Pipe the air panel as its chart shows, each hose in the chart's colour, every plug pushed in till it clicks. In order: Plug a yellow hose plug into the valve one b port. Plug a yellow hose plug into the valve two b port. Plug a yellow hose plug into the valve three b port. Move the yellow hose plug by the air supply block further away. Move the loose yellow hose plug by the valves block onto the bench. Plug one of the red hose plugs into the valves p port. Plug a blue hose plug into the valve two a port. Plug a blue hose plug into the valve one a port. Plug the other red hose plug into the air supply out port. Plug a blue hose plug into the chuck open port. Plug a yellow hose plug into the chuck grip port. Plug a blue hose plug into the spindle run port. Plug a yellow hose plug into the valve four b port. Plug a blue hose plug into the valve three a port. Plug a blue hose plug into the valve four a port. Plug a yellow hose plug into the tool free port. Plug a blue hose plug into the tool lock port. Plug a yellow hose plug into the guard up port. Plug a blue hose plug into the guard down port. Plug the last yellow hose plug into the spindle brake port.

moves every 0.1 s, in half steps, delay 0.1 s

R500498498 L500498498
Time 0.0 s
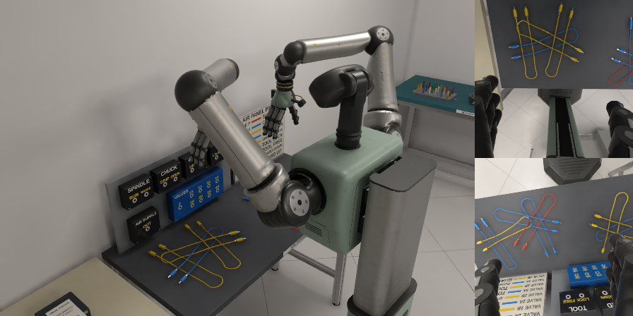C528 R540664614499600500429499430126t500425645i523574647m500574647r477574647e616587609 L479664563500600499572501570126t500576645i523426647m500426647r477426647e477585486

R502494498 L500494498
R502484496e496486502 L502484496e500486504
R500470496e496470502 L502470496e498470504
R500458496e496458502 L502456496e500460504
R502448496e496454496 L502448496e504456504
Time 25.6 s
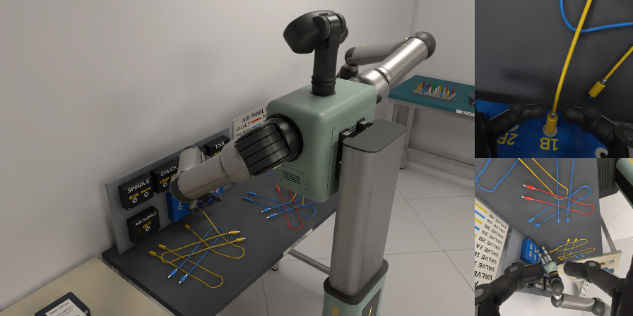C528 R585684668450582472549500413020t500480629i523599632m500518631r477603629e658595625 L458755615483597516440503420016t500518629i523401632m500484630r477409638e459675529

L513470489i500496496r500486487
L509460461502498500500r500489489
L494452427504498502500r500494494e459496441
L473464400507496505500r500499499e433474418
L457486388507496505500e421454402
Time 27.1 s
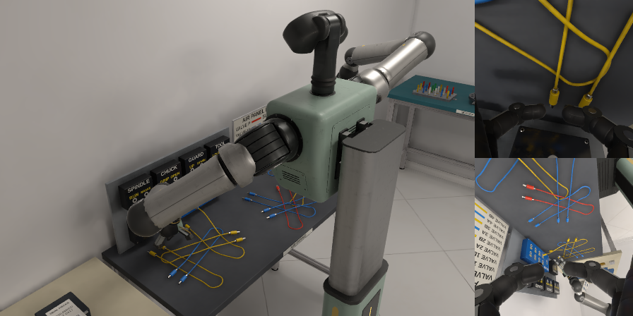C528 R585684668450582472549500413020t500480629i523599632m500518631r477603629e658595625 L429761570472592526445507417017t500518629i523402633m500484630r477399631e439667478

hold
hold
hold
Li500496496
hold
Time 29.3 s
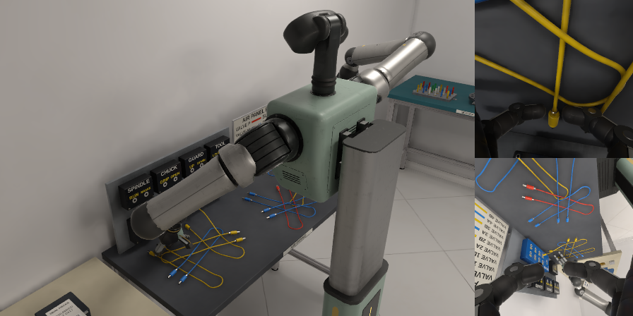C528 R585684668450582472549500413020t500480629i523599632m500518631r477603629e658595625 L429769571472592529440507420017t500518628i523401632m500484630r477399631e441670479

Lt500495500i500496496m500504500
Li500496497m500505500
Lt500496500m500505500r500498498
Lt500497500m500505500
Lm500505500
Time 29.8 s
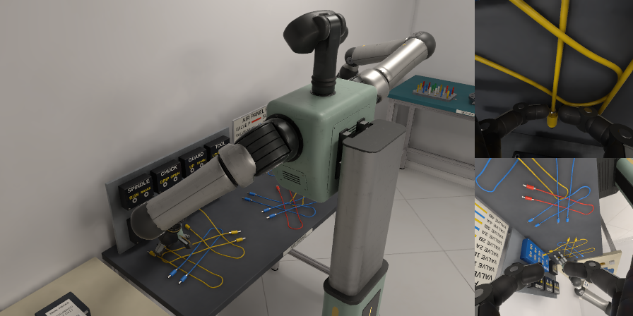C528 R585684668450582472549500413020t500480629i523599632m500518631r477603629e658595625 L429769570472592528440507420008t500513628i523398630m500488630r477400631e441670479

Lt500497501m500505500
Lt500499499i500501501m500504498r500498498
Lt500495497i500504503m500509494r500501500
Lt500491495i500506505m500515490r500503503
L502500496t500492496i500506505m500513492r500505504
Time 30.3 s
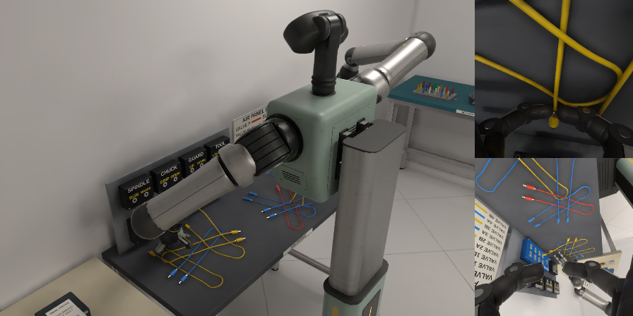C528 R585684668450582472549500413020t500480629i523599632m500518631r477603629e658595625 L429769571472592528440506420002t500512628i523398630m500492630r477401633e441670479

L505490495i500506505r500504503
L507474491i500506505m500513492r500504503
L512452487t500491495i500506505m500514491r500504503
L518434488t500494497i500507505m500511494r500505503
L526420503i500507505m500509495r500503502e485476504
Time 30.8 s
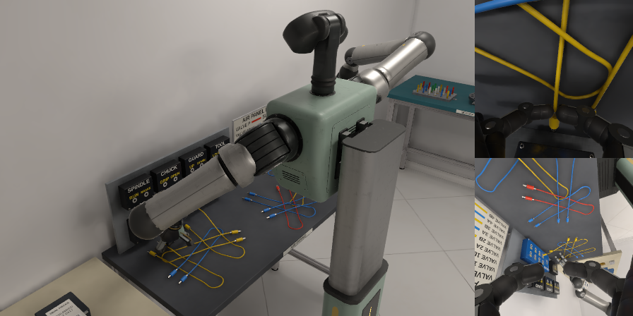C528 R585684668450582472549500413020t500480629i523599632m500518631r477603629e658595625 L430764569472592528440506420002t500512629i523404635m500492630r477408638e440668477

L533420524498502498500i500506504m500511494r500502501e486480533
L550446552496504498500t500492496i500506504m500512493r500503502e496502568
L564476574494504497500t500491495m500514491e509520596
L573492583494504497500t500490494m500515490r500503502e520528609
L575496579494504497500t500493496i500501500m500511493e526522608
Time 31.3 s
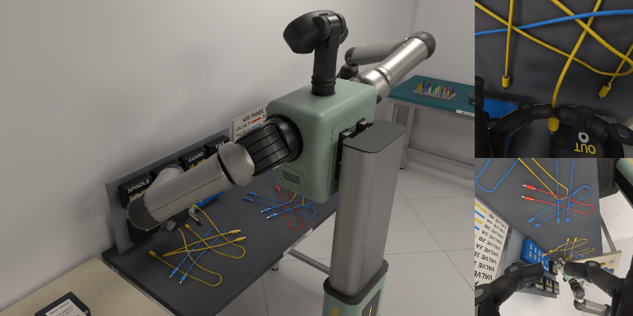C528 R585684668450582472549500413020t500480629i523599632m500518631r477603629e658595625 L442749579474593527439505421001t500511629i523414642m500493631r477413641e439666488

L582496574496504496500t500496498m500508496e532520606
L582496570496504498500i500501500e538514603
L583498568496504498500i500503502
L580498572496504496500i500504502r500499499e544494604
L570506575494502497500e544484604
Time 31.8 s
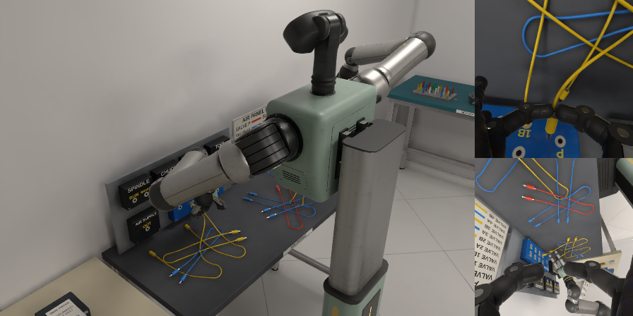C528 R585684668450582472549500413020t500480629i523599632m500518631r477603629e658595625 L464748599477594524436504424001t500511629i523416643m500493631r477415642e448671515

L551516578496502498500t500495497i500501500m500508495r500500499e549486594
L518526569498502498500t500494497i500501500m500510494r500502501
L490530553t500493496i500502501m500512493r500504502
L480524532500502500500t500492495i500503501m500513491r500505503
L482516516t500491495m500514491r500504502e513506508
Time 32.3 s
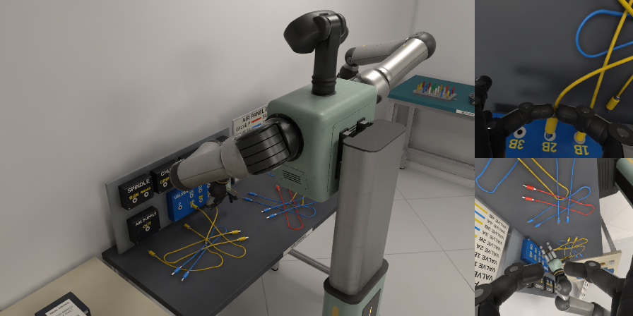C528 R585684668450582472549500413020t500480629i523599632m500518631r477603629e658595624 L474754619479596520435502424001t500511629i523420644m500493631r477416643e459669536

L489506505t500490494m500516489
Lt500493496m500512493
Lt500495497m500508495r500502500
hold
Lr500502500
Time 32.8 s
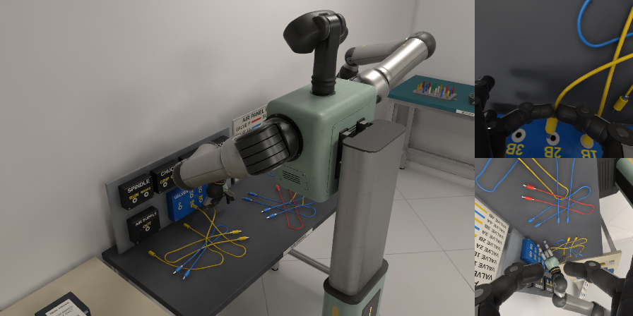C528 R585684668450582472549500413020t500480629i523599632m500518631r477603629e658595624 L471756621480596521434502425001t500511629i523423645m500493631r477421645e461669537

hold
L501498494
hold
hold
L498498498500498498500
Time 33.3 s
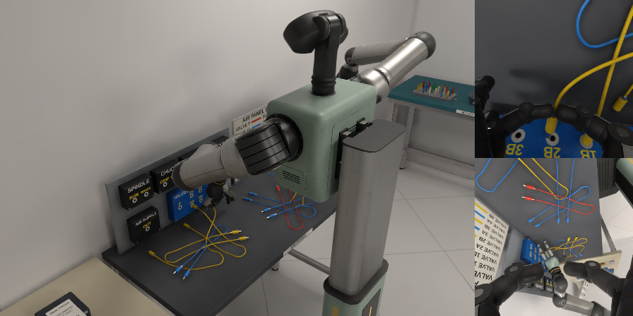C528 R585684668450582472549500413020t500480629i523599632m500518631r477603629e658595624 L471756621480596521434502425001t500511629i523423645m500492631r477423645e460669536

L494500501499488494500
L489502505497478490500
L491502505497482492500
L492500503
L494498503
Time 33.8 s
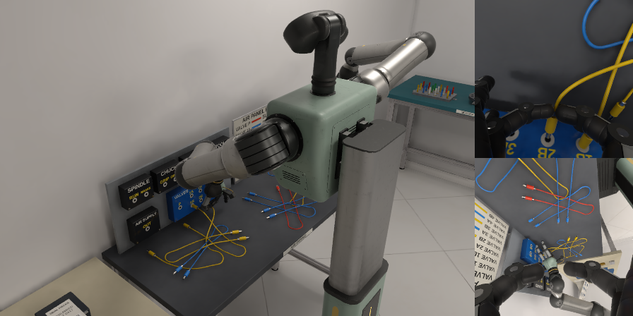C528 R585684668450582472549500413020t500480629i523599632m500518631r477603629e658595624 L470756622483597517443504418001t500511629i523423645m500492631r477423645e462669539

L494498503
L494498503
L494496503
L494496503
L494496501
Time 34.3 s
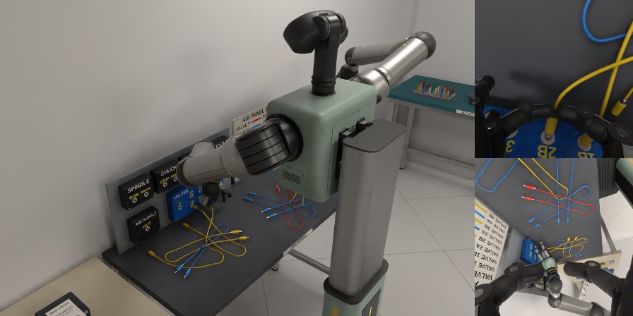C528 R585684668450582472549500413020t500480629i523599632m500518631r477603629e658595624 L468756623483597516443504418001t500511629i523423645m500492631r477423645e463668540

L496496502m500509494r500499500
Lt500494497m500511494
L496496500t500493496m500512492
Lt500492495m500513491
Lt500491494m500515489
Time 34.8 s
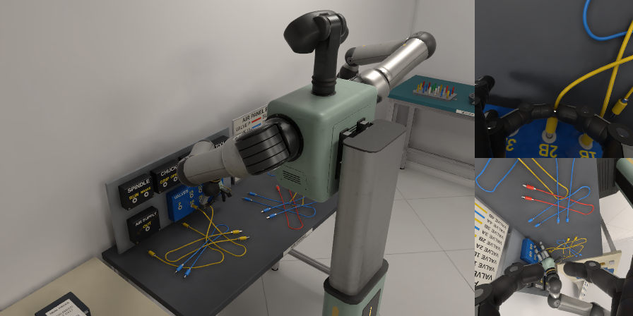C528 R585684668450582472549500413020t500480629i523599632m500518631r477603629e658595625 L468756624483597516443504418001t500511629i523423645m500493631r477422645e463668540

L494494499t500490494m500516489
L494490501500500502500
L492488503
L487490507
L481492510
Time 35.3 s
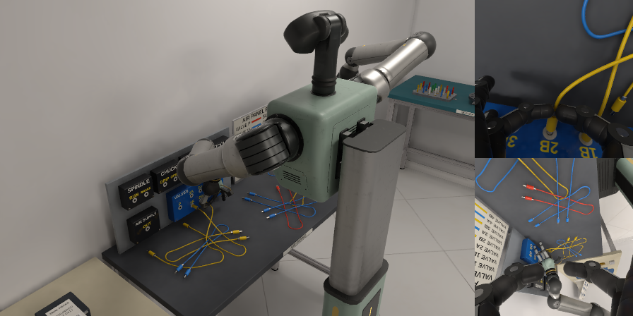C528 R585684668450582472549500413020t500480629i523599632m500518631r477603629e658595625 L467755624483597516442503418001t500511629i523423645m500492632r477422645e463667541

L475492511
L468492516
L463490520
L463488520
L467488520
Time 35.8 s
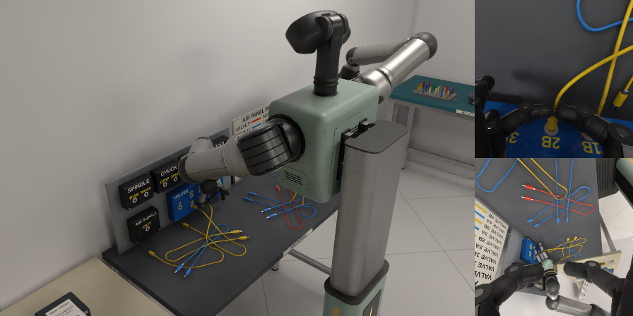C528 R586684667450582472549500413020t500480629i523599632m500518631r477603629e658596625 L466755625484598516438503422001t500511629i523423645m500492632r477423645e464666543

L474490515
L481494508506484503500
L490496503
L496498502
L496498502
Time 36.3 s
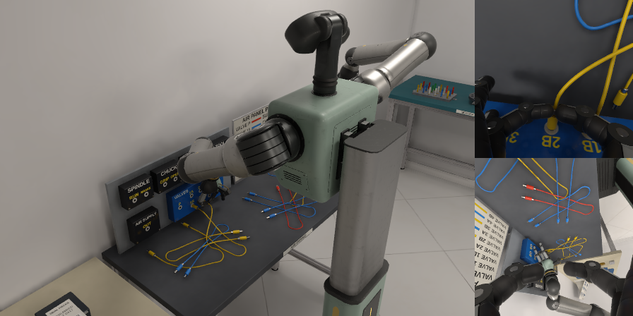C528 R585684668450582472549500413020t500480629i523599632m500518631r477603629e658596625 L466755625484597516438503421001t500511629i523423645m500492632r477423645e463666542

hold
hold
hold
hold
hold
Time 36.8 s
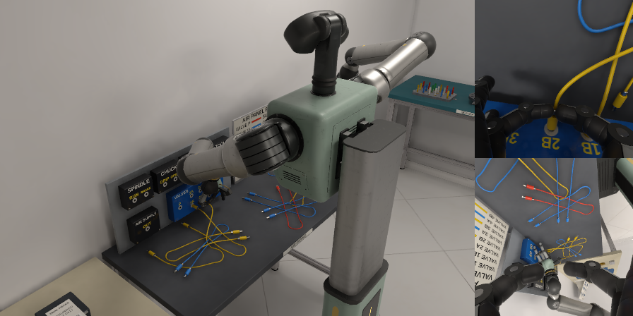C528 R585684668450582472549500413020t500480629i523599632m500518631r477603629e658595625 L467755625483597517440503420001t500511629i523423645m500492632r477423645e463667541

L485496506502488500500
L479494510502484502500
L472494513
L466496518504484502500
L465494520
L466492518
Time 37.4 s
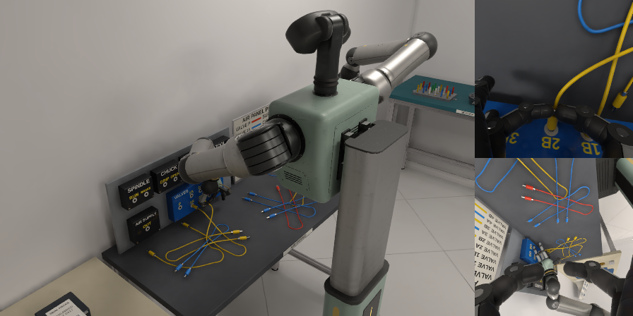C528 R586684668450582472549500413020t500480629i523599632m500518631r477603629e658596625 L467755625483597516440503420001t500511629i523423645m500492632r477423645e464667542

L466490518
L466488518
L466486518
L466484518
L466484518
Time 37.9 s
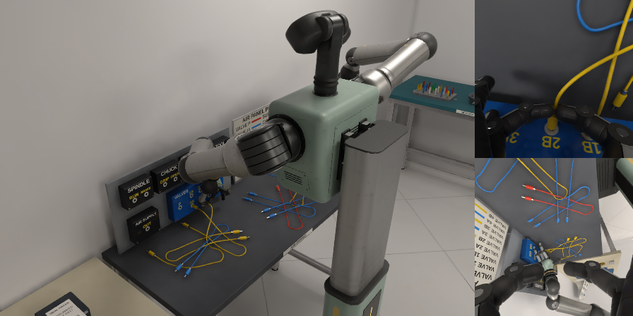C528 R585684668450582472549500413020t500480629i523599632m500518631r477603629e658596625 L466755625484597516439503421001t500511629i523423645m500492632r477423645e464666542

L468484518
L472488515
L479494510
L485498506
L492498503
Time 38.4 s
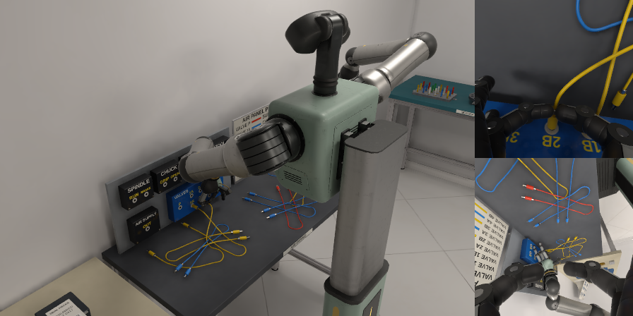C528 R585684668450582472549500413020t500480629i523599632m500518631r477603629e658595625 L467754625483597515439502421001t500511629i523423645m500492632r477423645e464666542

L492498503
hold
hold
hold
Lt500494496i500493497m500511492r500495498
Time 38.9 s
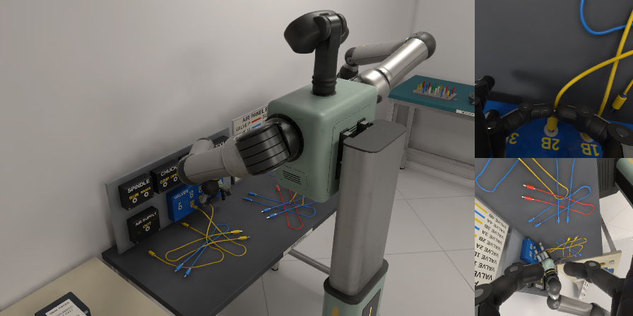C528 R585684668450582472549500413020t500480629i523599632m500518631r477603629e658595625 L467755625483597516441503419001t500511629i523423645m500492632r477423645e463667541

Lt500500498i500486492m500502496r500488495
Lt500504500i500480487m500495499r500481489
L489496505502488500500t500505500i500484489m500494499r500476484
Lm500493500r500476482
Li500495496m500497500r500477480
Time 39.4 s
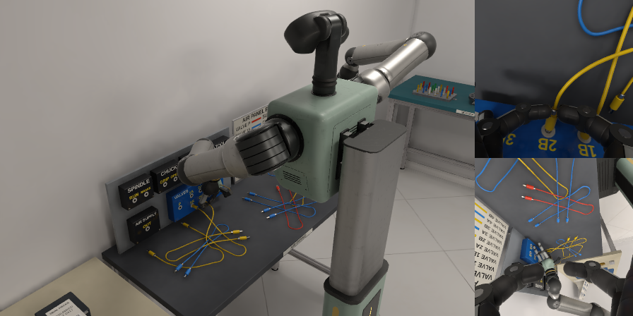C528 R585684668450582472549500413020t500480629i523599632m500518631r477603629e658595625 L467755624482597516442503418007t500514629i523404634m500489630r477414642e463668541

Lt500501500i500496497r500478481
Lr500478480
L497494510508496503500r500480481
L503496506509502505500
L508496503511504505500r500480481
